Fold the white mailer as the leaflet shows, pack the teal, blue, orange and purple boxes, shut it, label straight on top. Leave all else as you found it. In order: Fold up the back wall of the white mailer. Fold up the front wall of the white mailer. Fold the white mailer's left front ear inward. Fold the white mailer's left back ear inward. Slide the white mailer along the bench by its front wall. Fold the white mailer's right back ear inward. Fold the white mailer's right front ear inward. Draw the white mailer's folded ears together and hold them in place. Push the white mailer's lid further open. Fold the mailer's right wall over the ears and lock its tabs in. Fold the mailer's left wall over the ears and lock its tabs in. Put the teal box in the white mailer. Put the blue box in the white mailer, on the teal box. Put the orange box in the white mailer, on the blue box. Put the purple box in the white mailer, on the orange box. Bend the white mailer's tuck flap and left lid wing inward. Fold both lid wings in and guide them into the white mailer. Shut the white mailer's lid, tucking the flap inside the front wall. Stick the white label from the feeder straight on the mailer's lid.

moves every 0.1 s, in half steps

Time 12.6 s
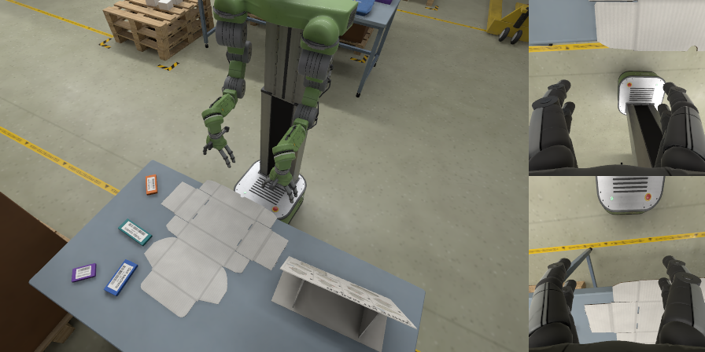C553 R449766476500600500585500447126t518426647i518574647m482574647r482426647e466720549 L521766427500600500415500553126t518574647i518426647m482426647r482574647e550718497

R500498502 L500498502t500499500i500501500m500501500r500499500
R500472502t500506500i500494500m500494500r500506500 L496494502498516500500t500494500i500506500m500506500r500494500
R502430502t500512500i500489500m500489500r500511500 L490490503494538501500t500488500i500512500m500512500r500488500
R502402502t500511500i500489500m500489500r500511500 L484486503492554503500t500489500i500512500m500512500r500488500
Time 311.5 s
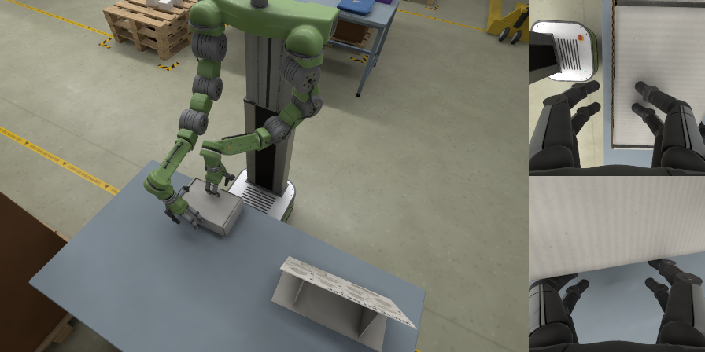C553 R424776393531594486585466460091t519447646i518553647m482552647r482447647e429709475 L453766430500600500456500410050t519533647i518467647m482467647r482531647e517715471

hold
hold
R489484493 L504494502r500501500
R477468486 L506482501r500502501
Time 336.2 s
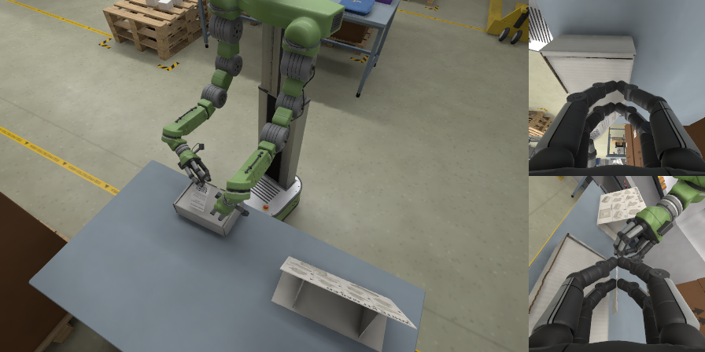C553 R442741420560531427472422444000t519495646i518508646m482506646r482493646e443721534 L459751391464591518456500410000t519506647i518493647m482491646r482504647e513704450

hold
R500502504 L496498504i500506497
R501516510 L481500510
R503530516 L462506521500500502500
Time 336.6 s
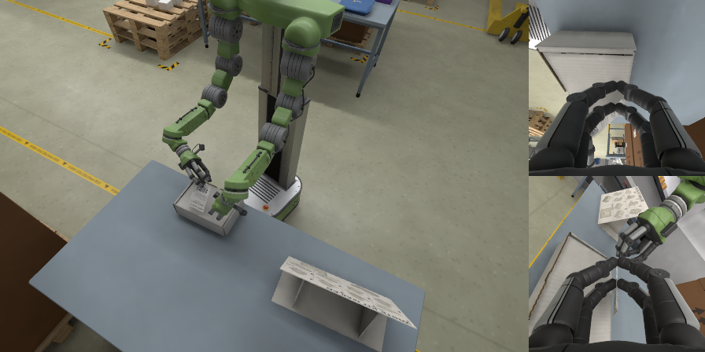C553 R442743421560531427472422444000t519495646i518508646m482506646r482493646e443721534 L456752393463591518456500410000t519506647i518493647m482491646r482504646e512704450

R502536518 L439512531502500504500t500497498
R505536516 L426518538
R507536517502500498500 L424524543502500502500
R507534517504500498500 L430532546i500505498m500504498r500496498
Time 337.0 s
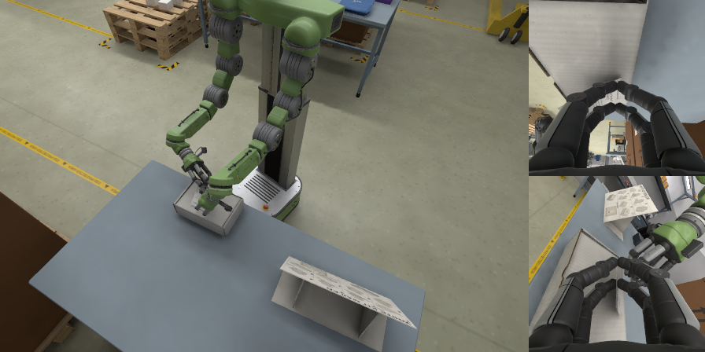C553 R443752425561532427472423443000t519495646i518508646m482506646r482493646e444724537 L440757401462590520455501410000t519506647i518494647m482491646r482504646e506705453

R507532515504500498500 L448534540
R507530513504500498500 L467534529
R505522509504500498500 L486532519
R503514506504500498500 L497526512t500497498
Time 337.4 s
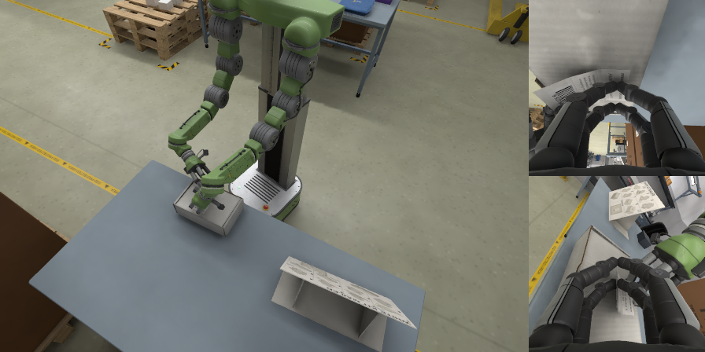C553 R444757426561533428471425441000t519495646i518508646m482506646r482493646e445725538 L434764406462590520455501410000t519506646i518494647m482492646r482504646e503708456

L501514506500500502500
R500502502 Lt500492496i500513494m500511495r500488494
Lt500487494i500520490m500519491r500481490
Lt500486493i500520489r500481489
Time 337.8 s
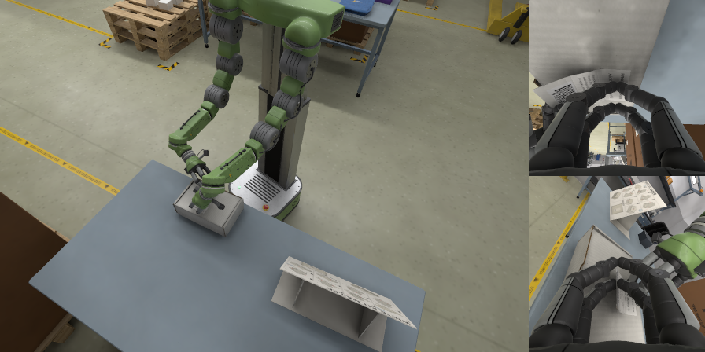C553 R444758427561533428470426440000t519495646i518508646m482506646r482493646e445725537 L434764406461590519456500410000t519505645i518494646m482493646r482503646e504709456

Li500520490m500519491
Lt500486494
R500498500 Li500521490
R500498498 Lr500481490
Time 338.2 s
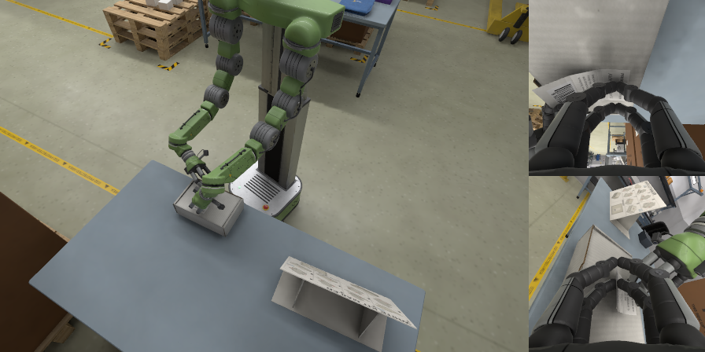C553 R444758427561533428470426440000t519495646i518508646m482506646r482493646e445725537 L434764406461590519456500410000t518505646i518494646m482493646r482503646e504709456

Rt500501499
Lt500486494
hold
Rt500502499
L501516506t500486493i500522489
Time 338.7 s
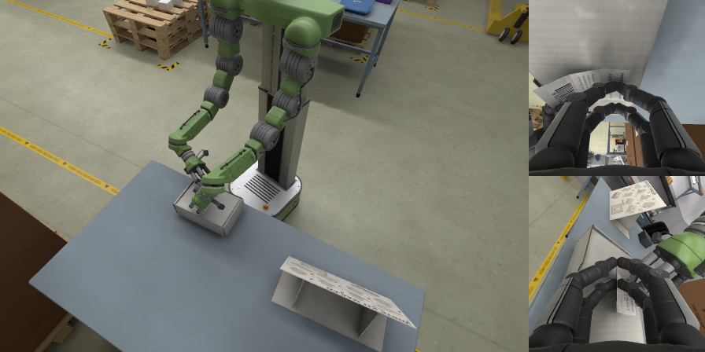C553 R444758427561534428470426440000t519494646i518507646m482506646r482493646e445725537 L434764406461590519456500410000t518504646i518494646m482493646r482503646e503709456

L503520506
L503524506502500500500
hold
L503526506
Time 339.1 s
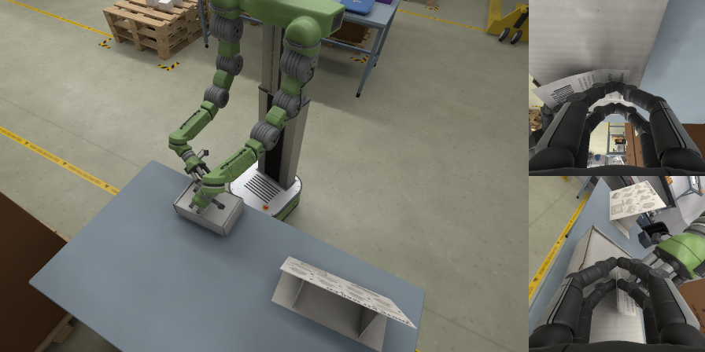C553 R445758427561533428470426440000t519494646i518507646m482506646r482493646e445725537 L434764406461590518456499410000t518504646i518494646m482493646r482503646e503709456

L504528504
Rt500503499
L503528506
hold
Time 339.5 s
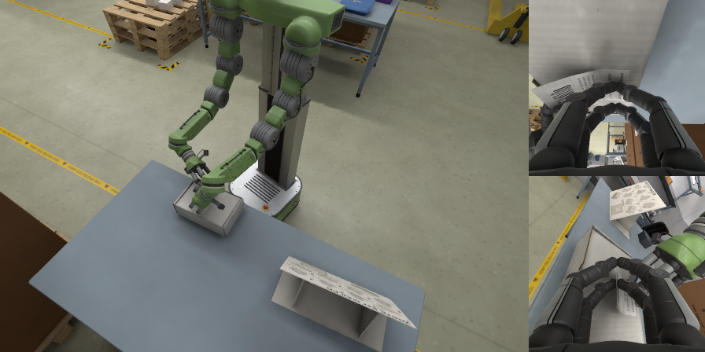C553 R445758427561533428470426440000t519494646i518507646m482506646r482493646e444725537 L433764406461590518456499410000t518504646i518494646m482493646r482503646e503709456

hold
Rt500502499m500496498
Rt500497500i500502500m500502500r500498499
Rt500488500i500511500m500511500r500489500
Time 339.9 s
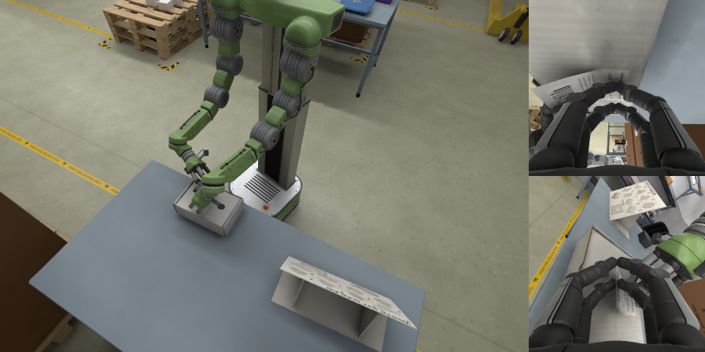C553 R445758427561533428470426440000t519493646i518508646m482507646r482492646e444725537 L433764406461590518456499410000t518504646i518494646m482493646r482503646e503709456

Rt500483500i500516500m500517500r500484500
Rt500485501m500516501r500484501
Rt500492500r500486500
Rt500497500r500490499
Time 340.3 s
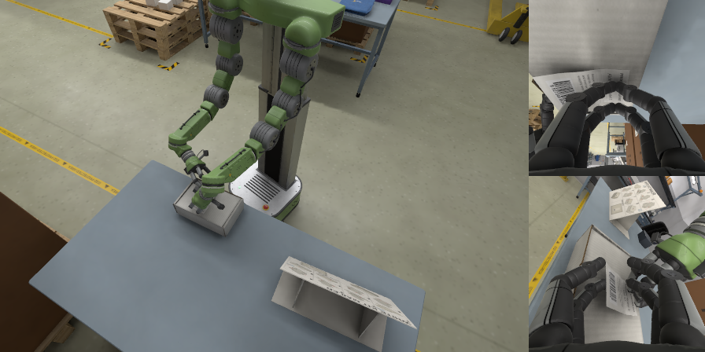C553 R444758426561533428470425440031t519477647i518523646m482523647r482477647e444724537 L433764406461590518456499410000t518504646i518493646m482493646r482503646e503709456

Rm500501500r500492499
L503526506
hold
Rr500497500
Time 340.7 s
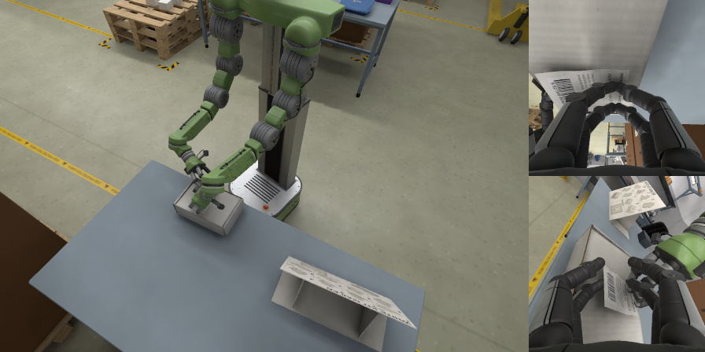C553 R444758426561533428470425440032t519476646i518524646m482524647r482473646e444725537 L433764406461590518456499410000t518504646i518493646m482493646r482503646e503709456

hold
Rr500499500
R502500504
R503500508r500500501
R505500512r500501501
